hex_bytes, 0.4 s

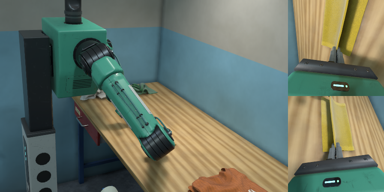R 125 850 1496, -2 62 78, 76 -50 41, 3. L 1 847 1739, 61 78 16, -70 62 -36, 3. Base. Camera 1696, 2 37 93, 100 -6 0

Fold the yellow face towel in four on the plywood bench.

7E071682E800800800F558048E781E8427FC80DF96800800800
